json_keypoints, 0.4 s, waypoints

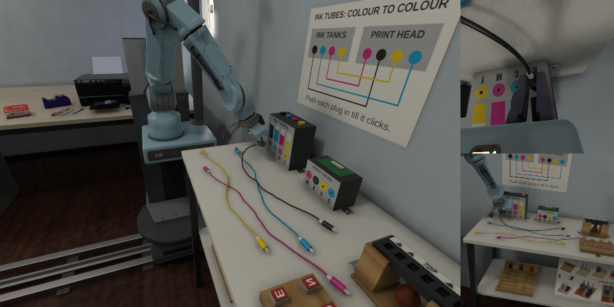R 419 306 53, -1 50 -87, -100 0 0, 11. Camera 1091 -53 388, -84 30 -46, 33 94 2
{"arm": {"points": [419.3, 246.6, 157.3, 434.4, 306.4, 53.2, 403.0, 306.3, 53.3]}}

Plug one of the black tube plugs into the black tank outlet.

{"arm": {"points": [420.9, 264.0, 157.1, 430.2, 323.8, 53.0, 410.2, 323.7, 53.0]}}
